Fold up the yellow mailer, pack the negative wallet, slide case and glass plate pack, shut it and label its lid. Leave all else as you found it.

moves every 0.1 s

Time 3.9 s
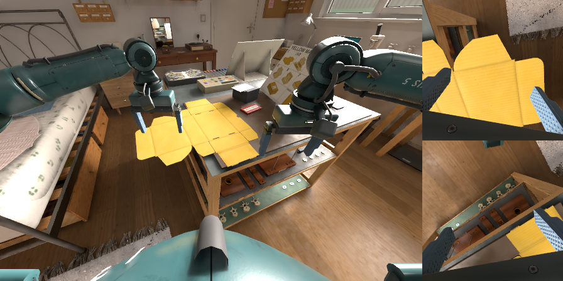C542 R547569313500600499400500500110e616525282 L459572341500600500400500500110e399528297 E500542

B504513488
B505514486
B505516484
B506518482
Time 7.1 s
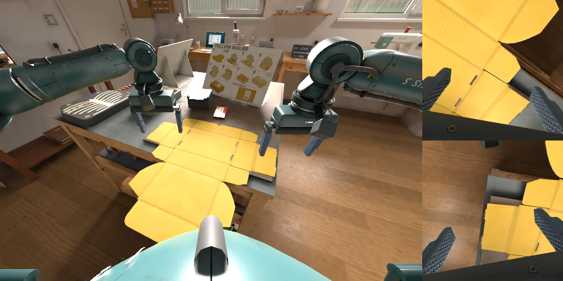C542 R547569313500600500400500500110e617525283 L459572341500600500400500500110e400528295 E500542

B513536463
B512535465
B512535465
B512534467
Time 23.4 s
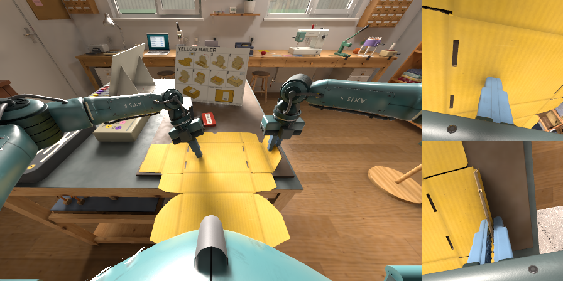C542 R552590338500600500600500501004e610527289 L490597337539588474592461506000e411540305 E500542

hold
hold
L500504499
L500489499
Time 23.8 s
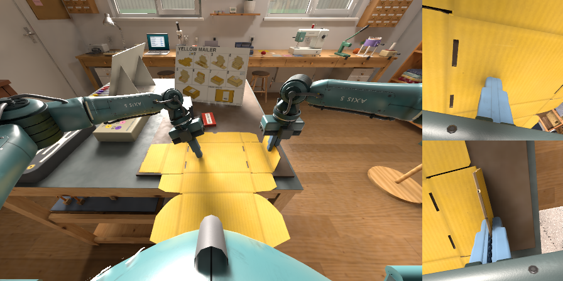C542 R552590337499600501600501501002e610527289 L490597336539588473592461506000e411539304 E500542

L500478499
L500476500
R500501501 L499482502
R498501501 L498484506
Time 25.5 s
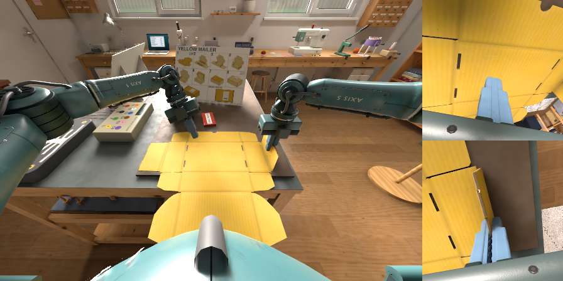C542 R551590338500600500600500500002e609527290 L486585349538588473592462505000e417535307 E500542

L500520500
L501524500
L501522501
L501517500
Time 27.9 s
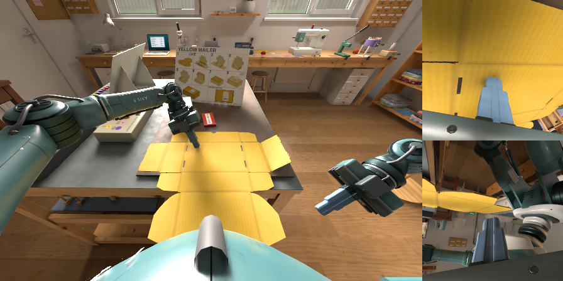C542 R561587281418549471547529417000e634541230 L486598350539588473592461505000e418542307 E500542

R485548490481526508500e498504488
R476544500482526506500e500502506
R468536505483524503500e501501517
R461524505488517501500e501502525
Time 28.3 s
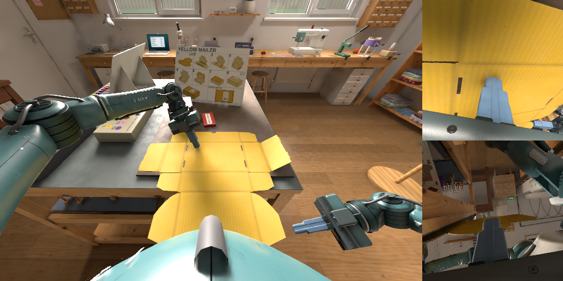C542 R551606279406535493509506401000e634542231 L486598350539588473592461505000e418541307 E500542

R456511503494509500500e500505529
R456503502498504500500e497507530
R461500502e497508529
R477499501e497506518
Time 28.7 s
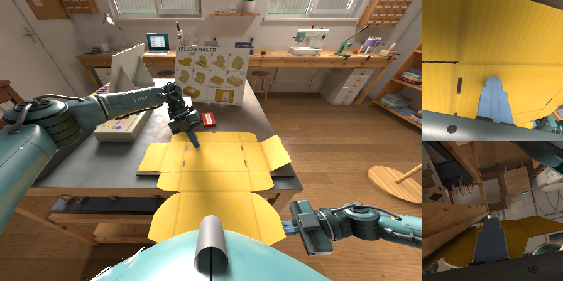C542 R533609280406534500500500400000e634545244 L486597350539588473592461505000e418541307 E500542

R492499501e499502506
R499499501e500501499
Re500501499
hold
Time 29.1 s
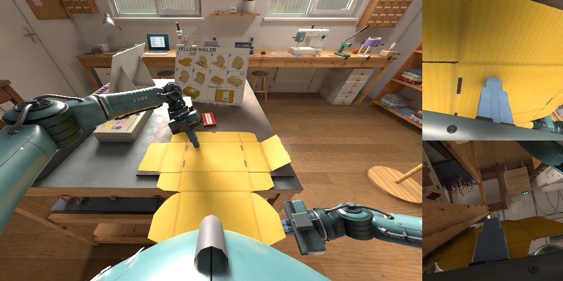C542 R531609280406534500500500400000e633546245 L486597350539588473592461505000e418541307 E500542

R500498501
R498488500 L499509500
R496477499 L499510500
R495469499 L499511500
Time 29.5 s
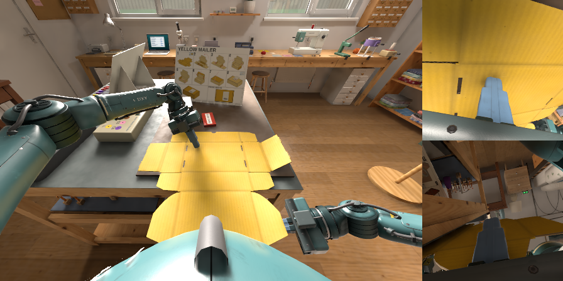C542 R530603279406534500500500400000e634545242 L486597350539588473592461505000e417542307 E500542

R494464502500500501500 L500513500
R493459510500500505500
R494457518500500509500
R496458527500500511500
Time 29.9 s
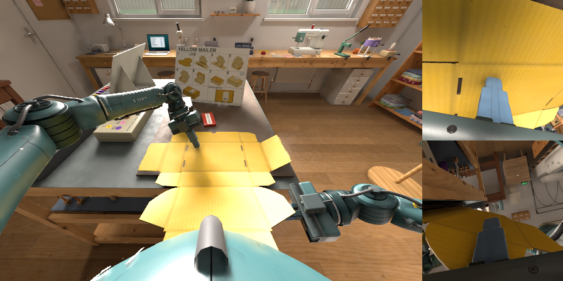C542 R528586283404528500500500400000e634542238 L486597350539588473592461505000e417542308 E500542

R498461534500500512500
R499469540500500512500
R500477543500500511500
R500484544500500507500e493499535
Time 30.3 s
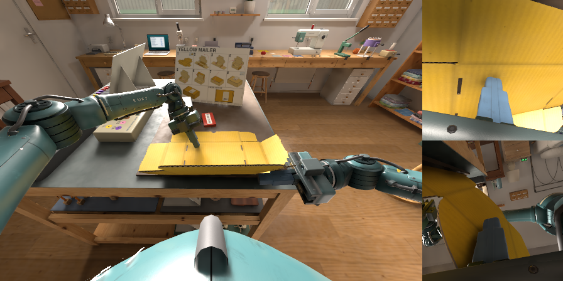C542 R527572299401511499501500400000e633543248 L486598350539588473592461505000e417542308 E500542

R500491543e492496533 L499513500
R500498542499501496500
R500504541499501490500
R500508536500500485500
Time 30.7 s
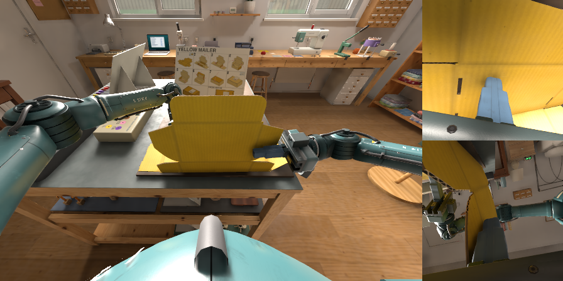C542 R527570316401516499501500400000e629540262 L486598350539588473592460505000e417542308 E500542

R500511531500500483500
R500512527500501488500
R500512524
R500510517
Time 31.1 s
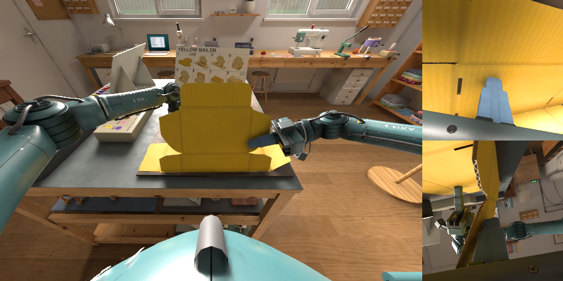C542 R527574328406533500501501400000e625537271 L486598350539588473592460505000e417542308 E500542

R500507511
hold
R500503502
hold
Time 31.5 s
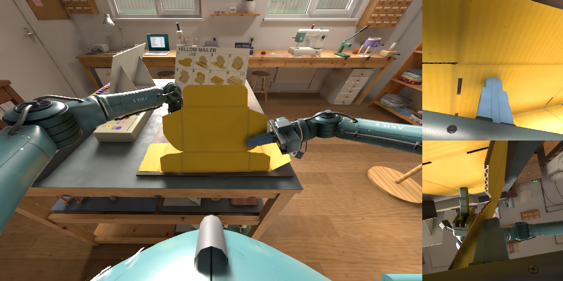C542 R527575330405533500500501400000e624538273 L486598350539588473592460505000e417542308 E500542

hold
R500495488499500501500
R500488472499500503500
R500487457500500513500
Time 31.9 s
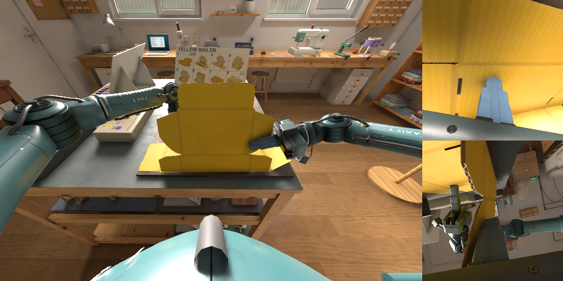C542 R527572322404528500500500400000e626537268 L486598350539588473592460505000e417542308 E500542

R500492447500500522500
R500507441500500516500
R502520443500500504500
R511526458500499499500
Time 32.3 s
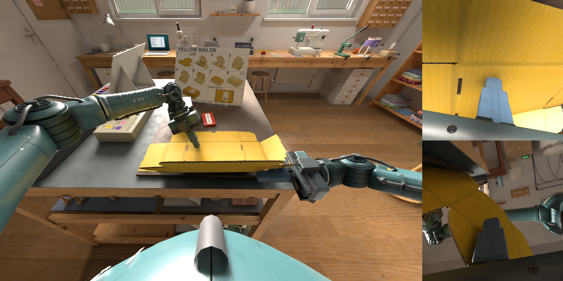C542 R528576297401512500500500400000e633543250 L486598350539588473592460505000e417542308 E500542

R523525478
R533523489
R538518494
R543508504502498498500
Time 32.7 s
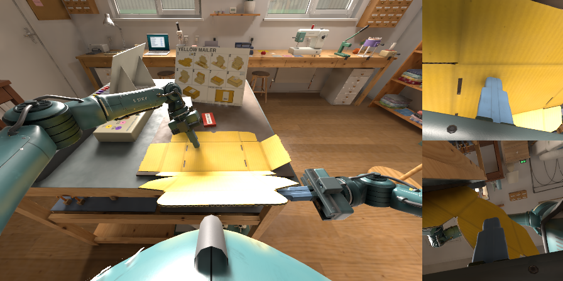C542 R543585292401512500500501400000e634543238 L486598350539588473592460505000e417542308 E500542

R544497515507496496500
R534487529517490492500
R520481541526484488500 L499511500
R503479549530482486500e495496549 L499500500
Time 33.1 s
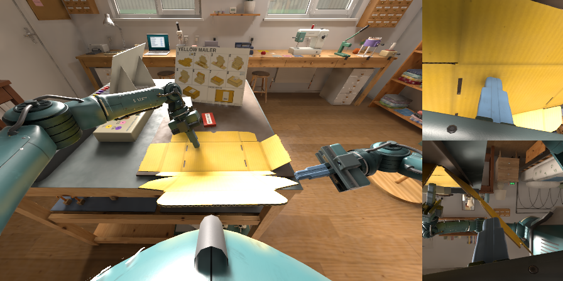C542 R556579306404527489519529406000e634542242 L486598350539588473592461505000e417542307 E500542

R487481551532482486500e490491557 L499489501499497502540
R473487547533481486500e483488557 L501484504499488505540
R464496541532482486500 L503485508498478509540
R457506532532483486500 L504487512497470512540
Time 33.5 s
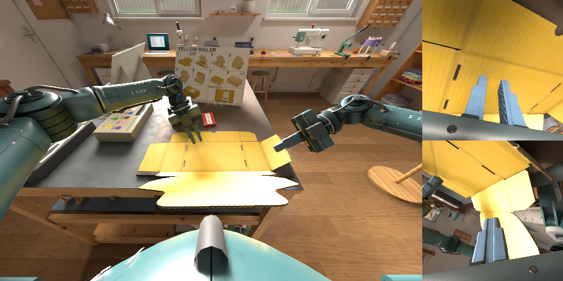C542 R543575324417554483551560439000e627538266 L487592352536591479591470528022e418537307 E500542

R452515522532483486500 L504487514498466513540
R451520516532483486500 L506487514498464514540
R454522513530484488500 L507488515497463514500e522478503
R458525508526486489500e476491528 L510490515497462514500e529478503
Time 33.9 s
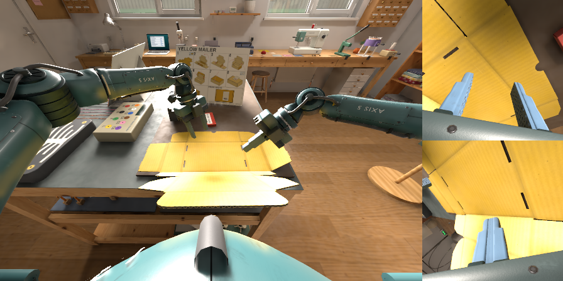C542 R523584331433574493574565484000e617535282 L490586358524597492567490574058e424528308 E500542

R462528503521489491500e478493524 L511492515497462514500
R467529499513493495500e478500522 L511494515497464514500
R473528498e483506517 L512495514497466513500
R484521498e488506511 L512495513498469512500
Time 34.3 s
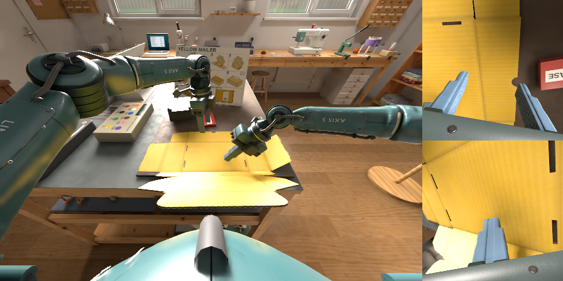C542 R511596330439579499579561501000e608534292 L495584365507600495520504598066e441523309 E500542

R494514499 L510496511498473511500
R499510500 L506498505499484506500
R500511500 L502500501500495502500
R500511500
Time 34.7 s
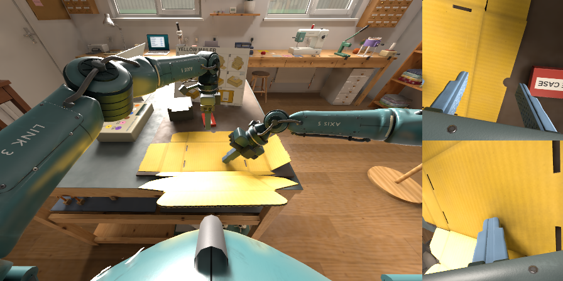C542 R510598331438578500578562501000e607536293 L497582367500600494500506600066e453525309 E500542

hold
hold
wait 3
L500501502
L500502503
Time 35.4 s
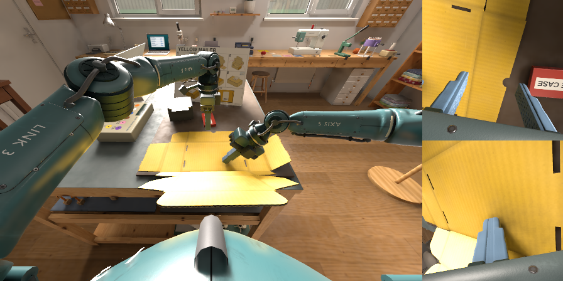C542 R510598331438578500578562501000e607536293 L497583367500600494500506600066e454525309 E500542

hold
hold
hold
R500512500 L499514502500499500500
R500514500 L499528502
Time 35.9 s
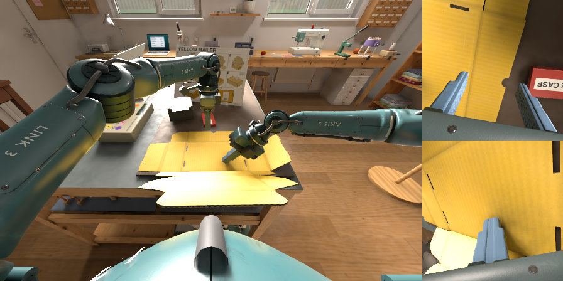C542 R510598331437578500578563501000e607536293 L497585368500600494500506600066e454526310 E500542

R500516500 L499534502499499500500
R500517500 L499531503
L499522503
L499512502
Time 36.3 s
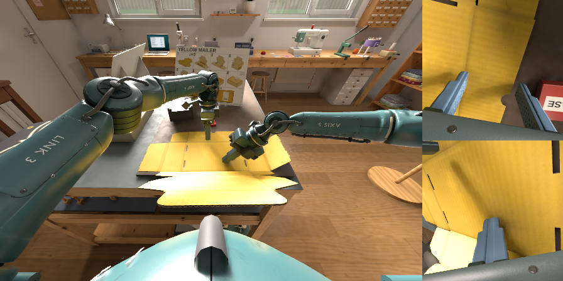C542 R510598331437578500578563501000e607536293 L496597368500600494499506600066e455533310 E500542

L500507502
L500507501
L500505501
hold
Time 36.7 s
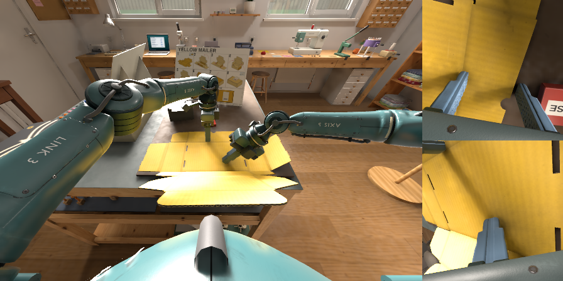C542 R510598331437578500578563501000e607536293 L496599369501600494499506600066e454534311 E500542

hold
L500503498
L500503494
L500503491
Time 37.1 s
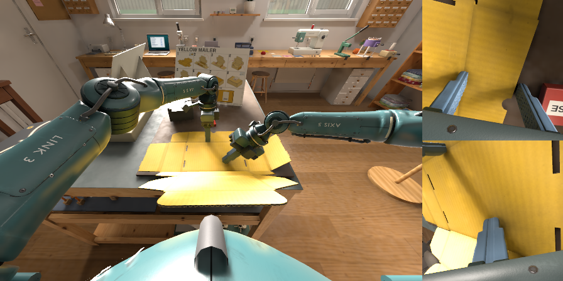C542 R510598331437578500578563501000e607536293 L496599367500600495498505600067e452533311 E500542

L501502491499500500500
L501502492
hold
L501500494
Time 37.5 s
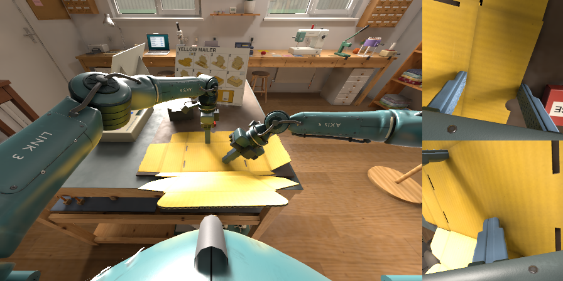C542 R510598331437578500578563501000e607536293 L496599366501600497498503600070e450531311 E500542

L501498494
L501496494497500500506
L502495493
L502494493
